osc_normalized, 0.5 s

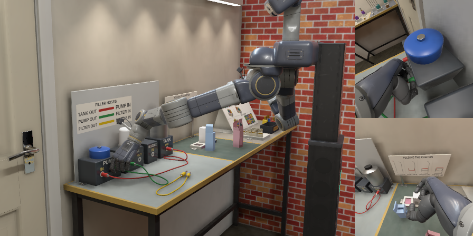R 444 -417 229, 19 62 -76, 96 -29 0, 19, tips 17 23 106, 17 71 108, 6 43 74, -10 40 66, -21 39 60. L 643 240 28, 26 -15 -95, -10 -99 13, 1, tips 15 -36 104, 19 -59 109, 6 -45 63, -10 -43 56, -22 -42 51. Base. Camera -216 1529 534, 41 -89 -18, -91 -42 1

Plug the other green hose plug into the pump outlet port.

[0.000, -0.001, 0.000, 0.000, 0.000, 0.000, 0.61, 0.000, 0.000, 0.000, 0.000, 0.000, 0.000, 0.000, 0.000, 0.000, 0.000, 0.000, 0.000, 0.000, 0.000, 0.000, -0.026, 0.016, 0.082, 0.000, 0.000, 0.000, 0.79, -0.018, 0.131, 0.047, -0.023, -0.147, 0.049, 0.000, 0.005, 0.010, 0.002, 0.007, 0.005, 0.002, 0.006, 0.006, -0.002, 0.000, 0.001]
